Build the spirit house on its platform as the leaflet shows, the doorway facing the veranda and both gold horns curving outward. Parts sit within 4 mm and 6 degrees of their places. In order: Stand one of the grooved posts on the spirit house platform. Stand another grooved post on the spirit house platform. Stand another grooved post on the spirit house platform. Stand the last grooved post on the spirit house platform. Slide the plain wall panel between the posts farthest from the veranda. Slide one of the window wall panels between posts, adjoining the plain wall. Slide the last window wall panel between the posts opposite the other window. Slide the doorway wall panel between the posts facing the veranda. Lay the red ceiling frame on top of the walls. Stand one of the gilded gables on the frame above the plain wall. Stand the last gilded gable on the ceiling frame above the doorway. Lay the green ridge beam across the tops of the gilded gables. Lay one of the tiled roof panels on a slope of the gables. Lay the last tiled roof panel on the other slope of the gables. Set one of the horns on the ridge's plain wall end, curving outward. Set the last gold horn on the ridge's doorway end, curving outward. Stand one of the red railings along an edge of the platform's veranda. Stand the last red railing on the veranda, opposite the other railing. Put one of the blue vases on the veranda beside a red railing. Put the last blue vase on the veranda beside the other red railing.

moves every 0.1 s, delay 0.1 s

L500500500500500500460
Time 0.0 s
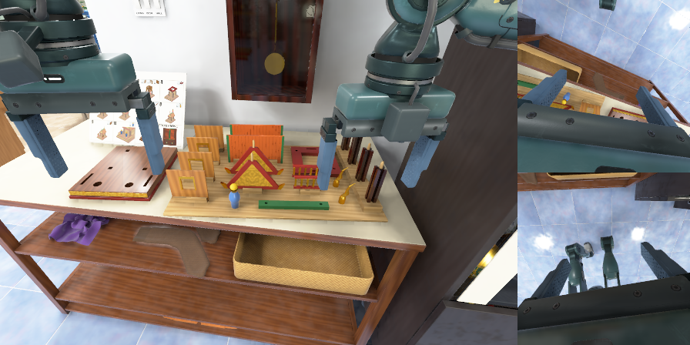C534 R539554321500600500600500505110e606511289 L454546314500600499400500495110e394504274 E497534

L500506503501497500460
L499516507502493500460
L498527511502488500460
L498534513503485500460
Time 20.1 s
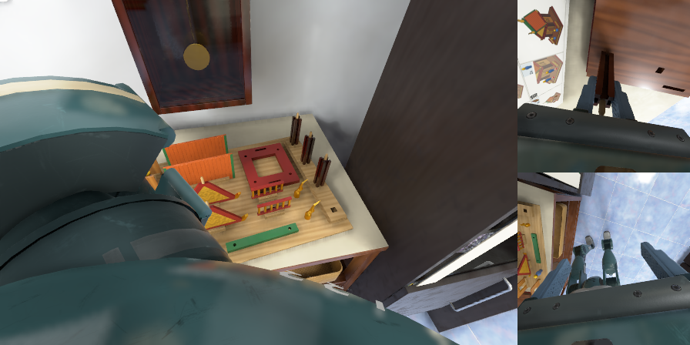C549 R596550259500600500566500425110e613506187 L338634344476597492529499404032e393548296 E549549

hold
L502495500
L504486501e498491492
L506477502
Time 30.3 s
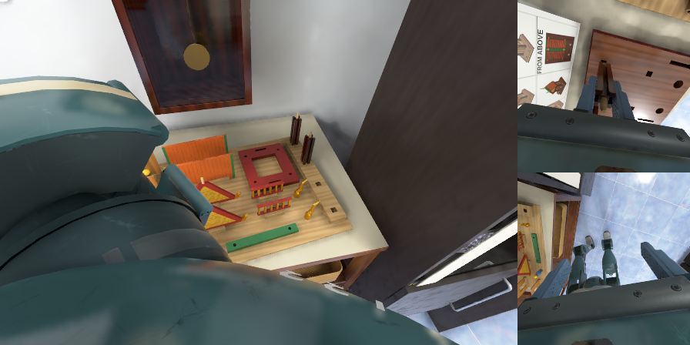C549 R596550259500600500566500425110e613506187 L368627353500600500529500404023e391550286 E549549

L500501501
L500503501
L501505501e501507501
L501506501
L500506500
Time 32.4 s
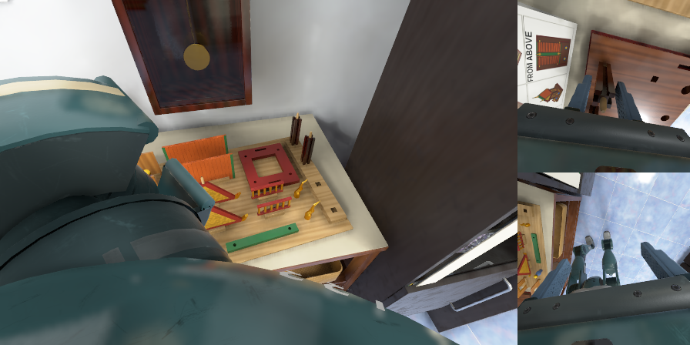C549 R596550259500600500566500425110e613506187 L368635354500600500528500404037e392555288 E549549

L500481500
L500473500
L500471500
L501475501e498491497
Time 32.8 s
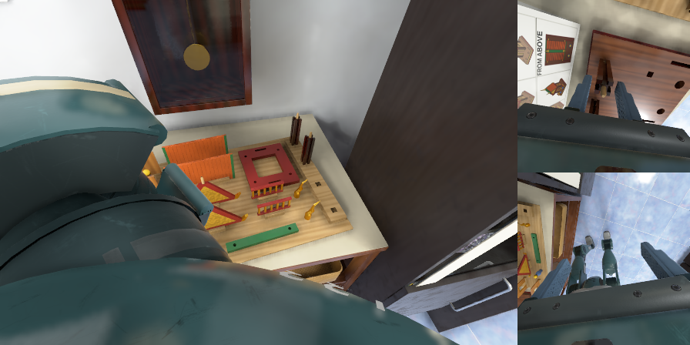C549 R596550259500600500566500425110e613506187 L368625354500600500528500404037e391549286 E549549

L504482501
L512490503
L521496505500500500508
L532499507
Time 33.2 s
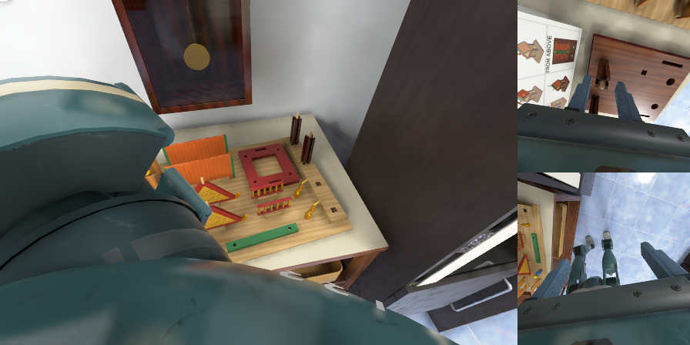C549 R596550259500600500566500425110e613506187 L373619355500600500528500404037e391547285 E549549

L540500509e500499503
L549499512e501502506
L556499514
L562499515
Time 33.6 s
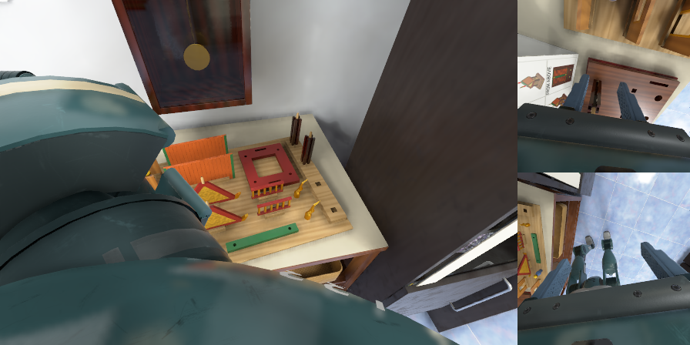C549 R596550259500600500566500425110e613507187 L392620360500600500528500404045e391547287 E549549

L565499515e504501524
L565498515e505502526
L565498515e508500533
L565498515e511500537
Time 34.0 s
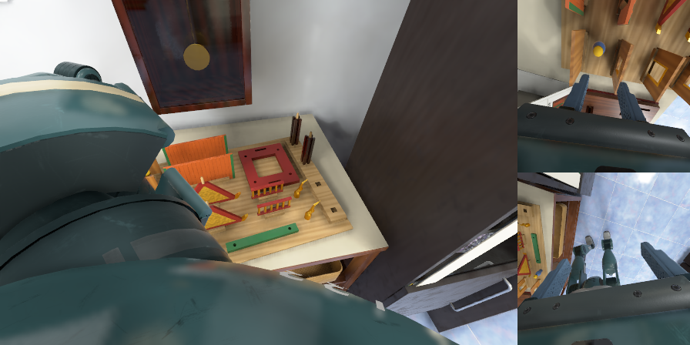C549 R596549259500600500566500425110e613506187 L419618366500600500528500404045e393546298 E549549

L565498515e514501539
L565498515500499499500e518500542
L565498515e522498544
L566498516
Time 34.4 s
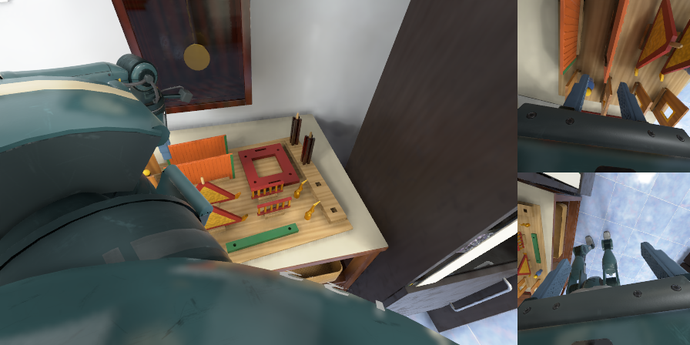C549 R596550259500600500566500425110e613506187 L446618372500600499529499404045e401546316 E549549

L565498516
L565498515
L565498515
L565498514
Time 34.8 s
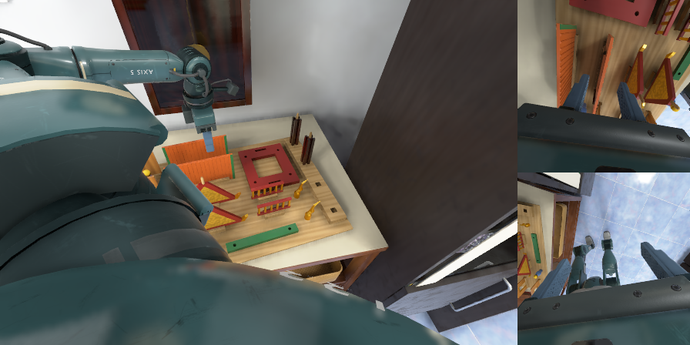C549 R596550259500600500566500425110e613507187 L473618379500600499529499404045e416542336 E549549

L565498515
L565497515
L565497515
L565498514e560494522
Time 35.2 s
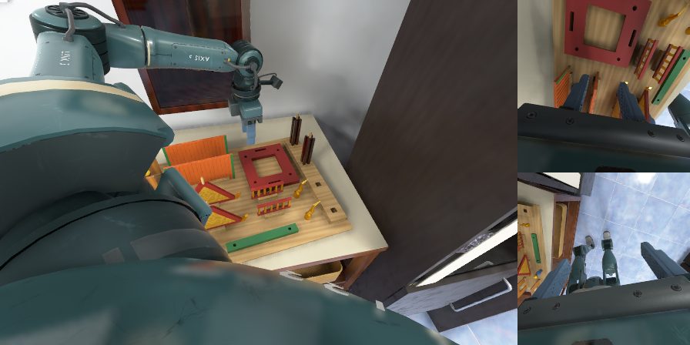C549 R596550259500600500566500425110e613507187 L500617385500600499529499404045e439539350 E549549

L563498514e561494517
L559497514
L554498512
L545499509
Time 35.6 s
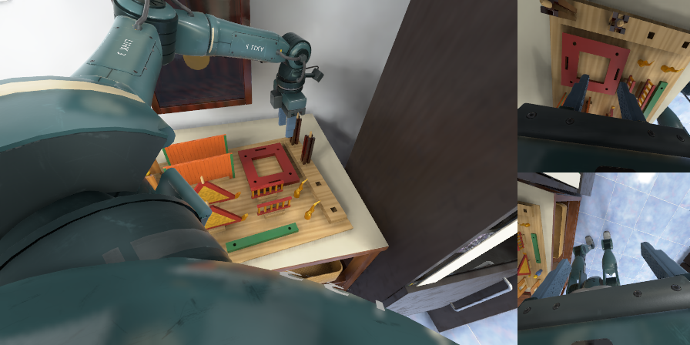C549 R596549259500600500566500425110e613506187 L525616391500600499529499404045e464538355 E549549

L538499508
L530499507
L523500506
L513506504
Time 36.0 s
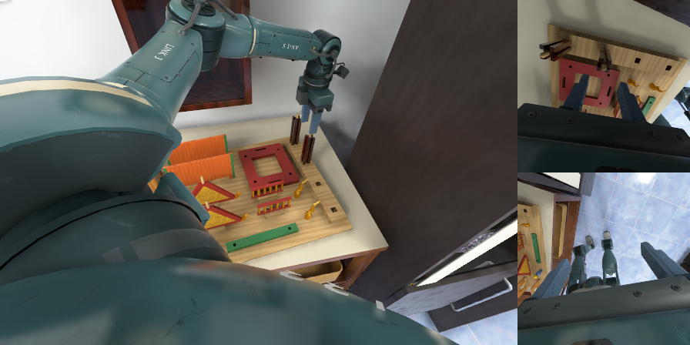C549 R596549259500600500566500425110e613506187 L538615394500600499529499404045e479540355 E549549

L506510502
L502508500
L500503500
hold
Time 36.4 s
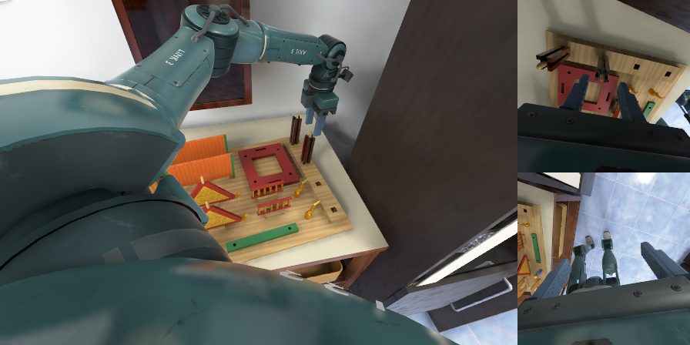C549 R596549259500600500566500425110e613506187 L540618394500600499529500404045e481542354 E549549

hold
L499510502
L498520503500499500500
L499529502
L500532501
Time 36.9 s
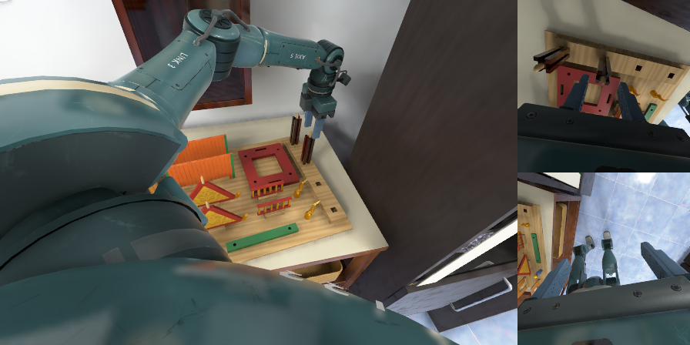C549 R596549259500600500566500425110e613506187 L539623395500600499530500405045e483546354 E549549

L500529499
L500522500500500499460
L501513500500500499460
L500506500500500500460
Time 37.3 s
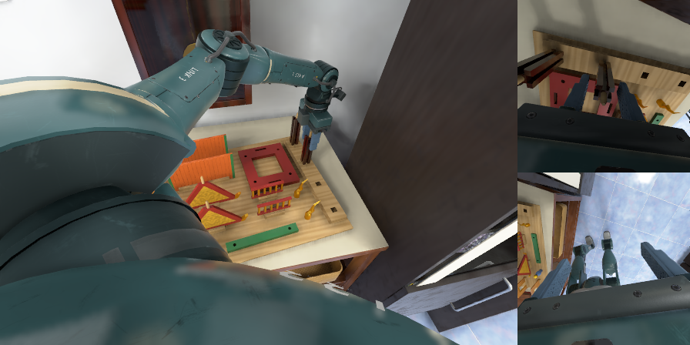C549 R596549259500600500566500425110e613506187 L539634395500600499530499405036e485551353 E549549

hold
hold
hold
hold
L500493500
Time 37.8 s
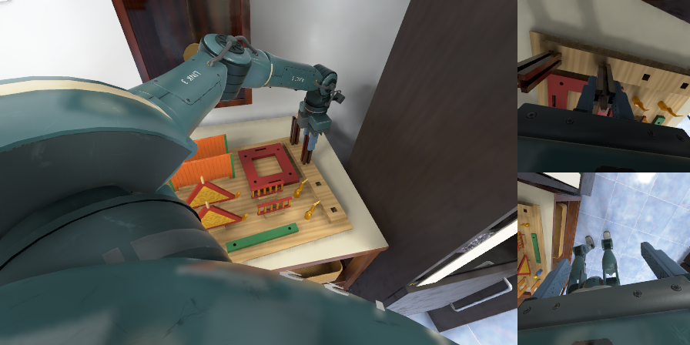C549 R596549259500600500566500425110e613506187 L540635395500600499530499405024e486551353 E549549

L499484500
L498475500501501500500
L494471499
L487467497500503500500
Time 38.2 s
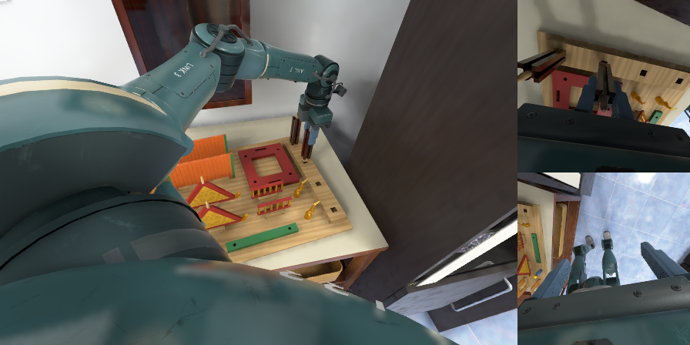C549 R596549259500600500566500425110e613506187 L539626395500600500529500404023e481546354 E549549

L479465496499504500500e469476505
L469461494499505500500
L462458493499505500500
L456459492500505501500
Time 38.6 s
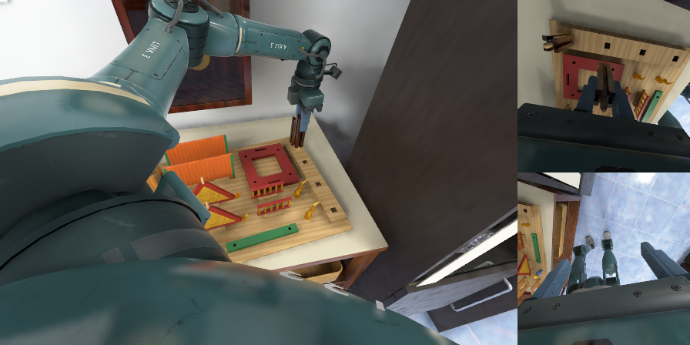C549 R596550259500600500566500425110e613506187 L527611393501600500522500403023e465537355 E549549

L454462491500506501500
L450467490500506501500
L447472489499506500500
L444479489499506500500
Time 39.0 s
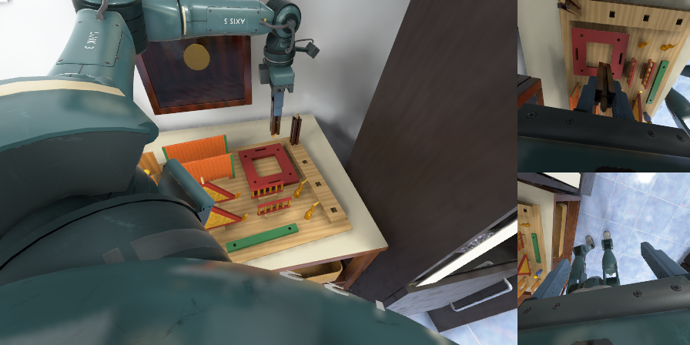C549 R596550259500600500566500425110e613506187 L507596388500600500514500401023e442534351 E549549

L442484489499506501500
L445490490500505501500
L449495490500505501500
L456498492499504501500
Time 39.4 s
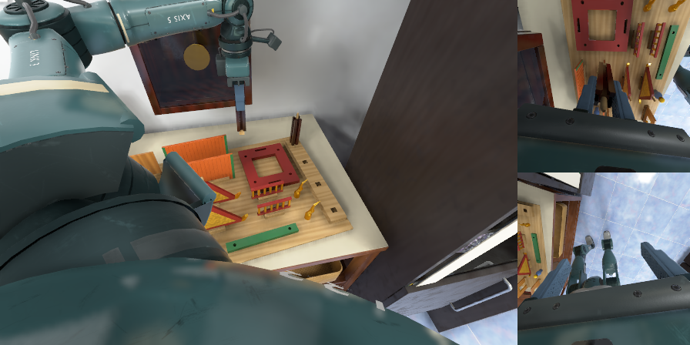C549 R596550259500600500566500425110e613506187 L484592384500600500506500400023e423539341 E549549

L465499493499503501500
L480500496500502500500
L492500499
hold
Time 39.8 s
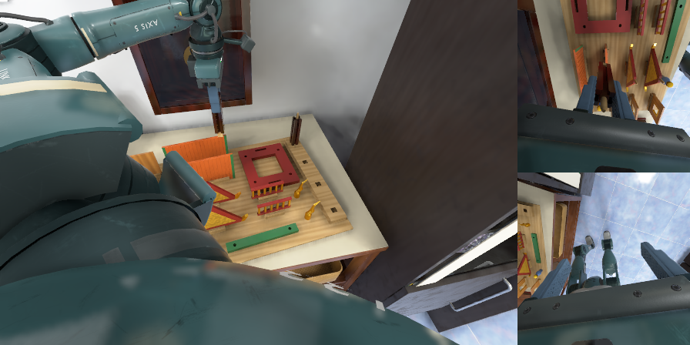C549 R596550259500600500566500425110e614506187 L475591382500600500503500400023e416542336 E549549

hold
B500500501
B499501508
B498502520
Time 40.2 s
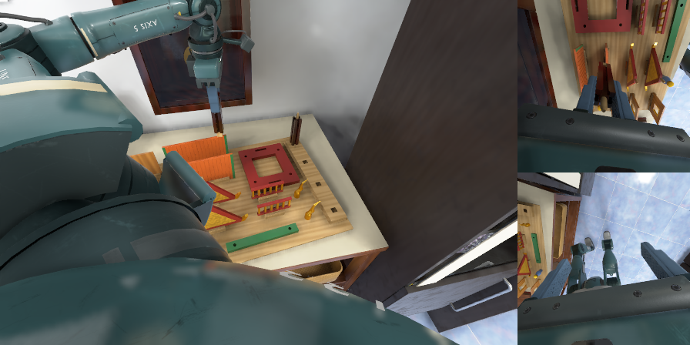C549 R596550259500600500566500425110e613506187 L474591382500600500503500400023e416542336 E549549

B496504535
B494505549
B493506561
B492507569
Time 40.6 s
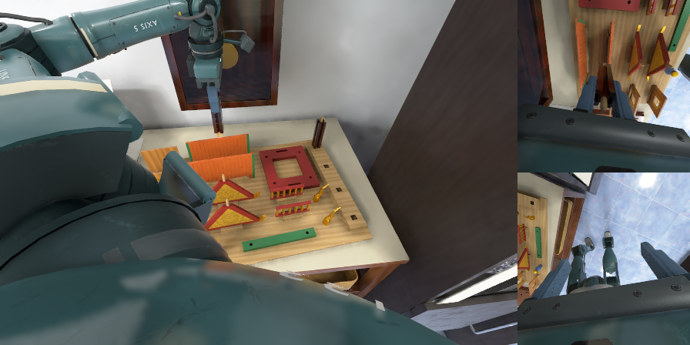C549 R596550259500600500566500425110e613506187 L474591382500600500503500400023e416542336 E549549

B491508574
B491508576
B491508575
B492507570
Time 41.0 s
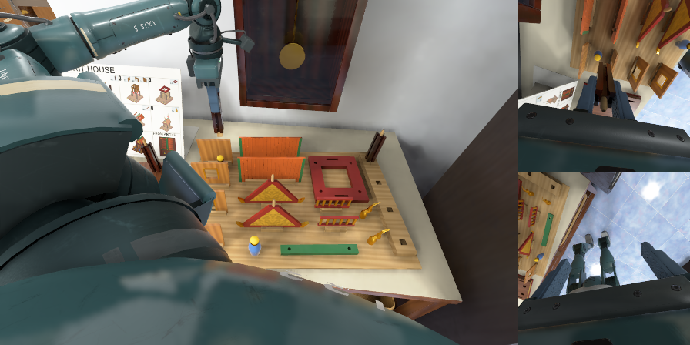C549 R596550259500600500566500425110e614506187 L474591382500600500503500400023e416542335 E549549

B493507562
B494506552
B495504540
B497502526
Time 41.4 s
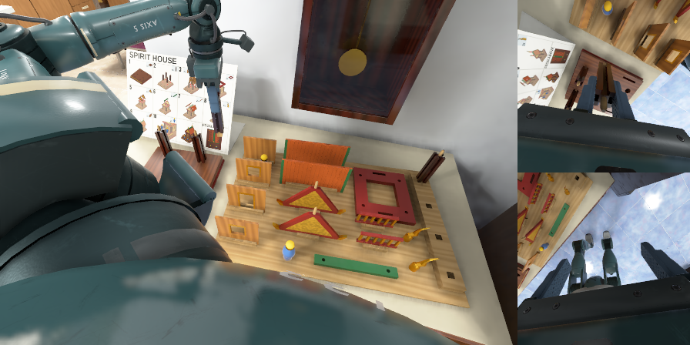C549 R597550259500600500566500425110e614506186 L475592382500600500503500400023e416542335 E549549

hold
hold
L501500500
hold
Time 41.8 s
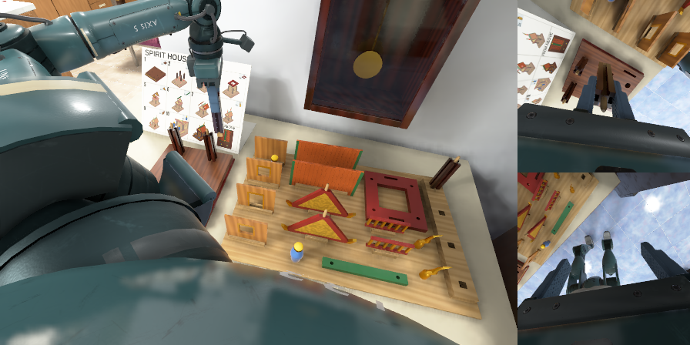C549 R596550259500600500566500425110e613506187 L475591382500600500503500400023e416542336 E549549

hold
L489507499500502500500
L477515497500504500500
L465523495500505500500
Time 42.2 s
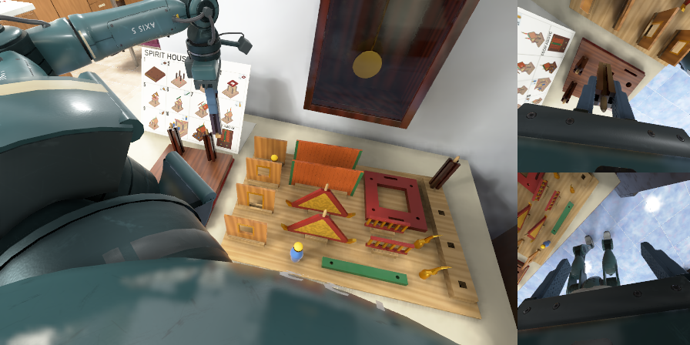C549 R596550259500600500566500425110e613506187 L470594381500600500500500400023e413543333 E549549

L458527495500506500500
L451532495500508500500
L447534494500509500500e477513467
L447534493500508501500
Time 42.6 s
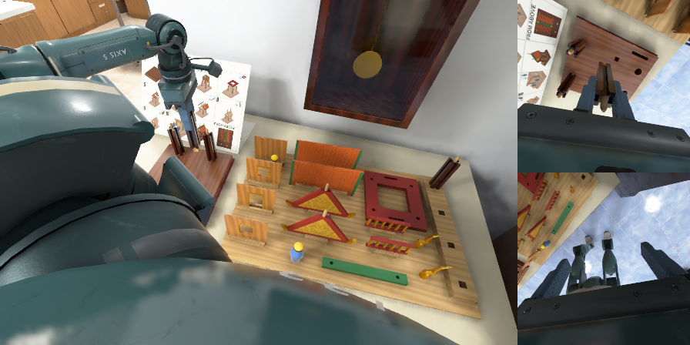C549 R596550259500600500566500425110e613506187 L451607379500600500489500401023e404547321 E549549

L451532494500507500500
L456528495500507501500
L462523495500506501500e491506481
L470519496500505500500e494504487
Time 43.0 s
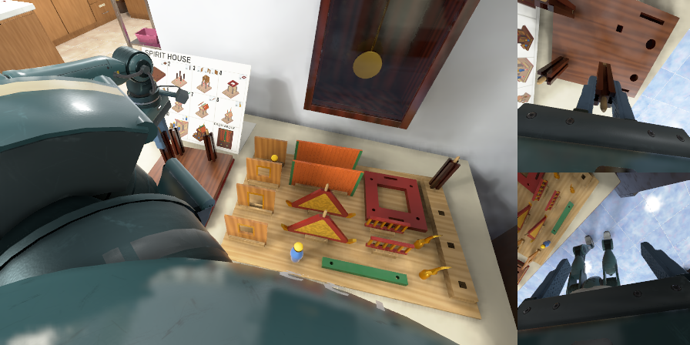C549 R596550259500600500566500425110e613507187 L432619376500600500480500402023e399550312 E549549

L477516497501504500500e496503491
L485515498e498502495
L492515499500501500500
L498509501
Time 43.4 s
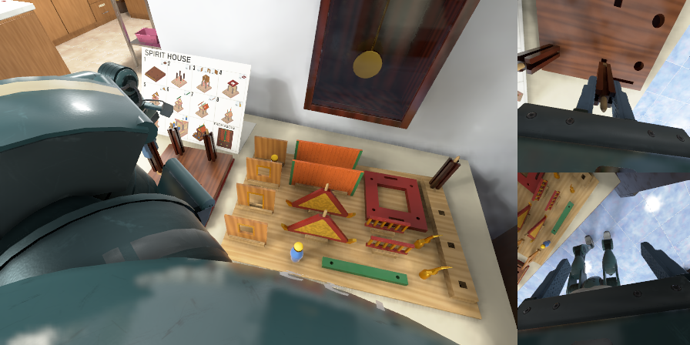C549 R596550259500600500566500425110e613506187 L425626375500600500476500403023e398551309 E549549

hold
hold
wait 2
L500501500
L501502499
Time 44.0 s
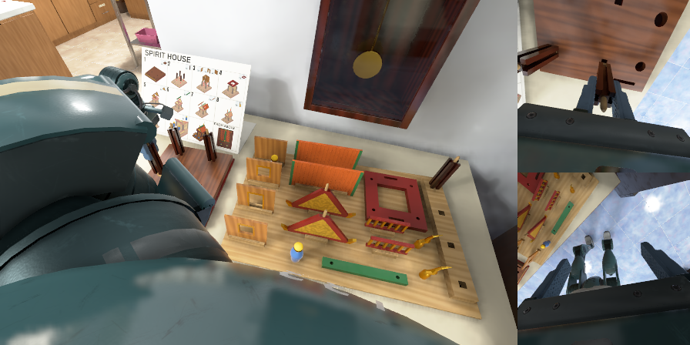C549 R596550259500600500566500425110e613506187 L425627375500600500476500403023e398551309 E549549

L501504499
L501505499499501500500
L501506500
L501506500
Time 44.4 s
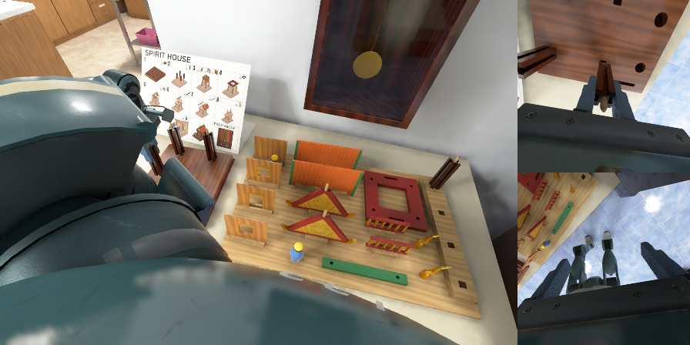C549 R596550259500600500566500425110e613506187 L426629375500600499475499403023e398551310 E549549

L500506500
L500506500
L500505500
L500506500
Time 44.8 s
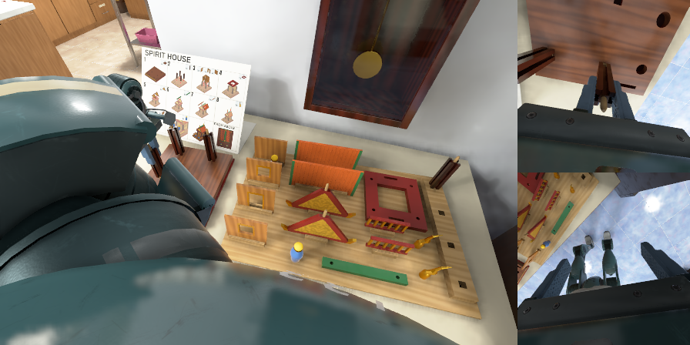C549 R596550259500600500566500425110e613506187 L426631375501600499475499403023e398551311 E549549

L500506500
L500506500
L500505500
L500506500
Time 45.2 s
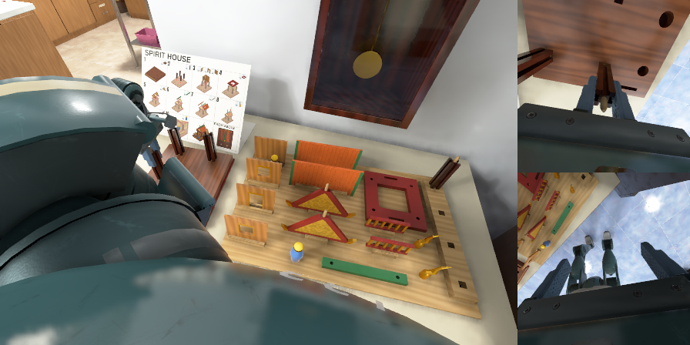C549 R596550259500600500566500425110e613506187 L426634375501600499475499403023e399551312 E549549

L500504500
L500502500e500504499
hold
hold
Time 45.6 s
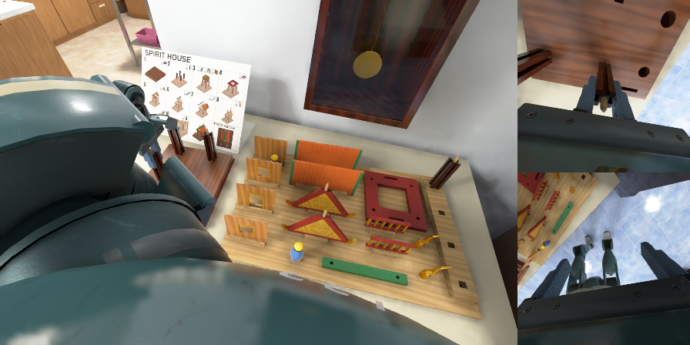C549 R596550259500600500566500424110e613506187 L426634375501600499475499403023e399552312 E549549

L500501500500500500514
hold
hold
hold
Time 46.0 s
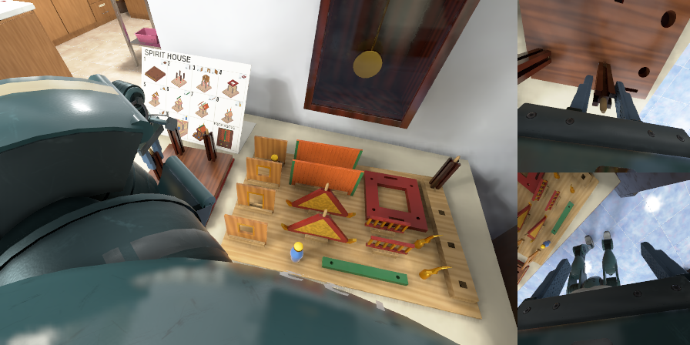C549 R596549259500600500566500425110e613506187 L426635375501600499475499403037e399552312 E549549

hold
L500494500
L500485500
L500477500
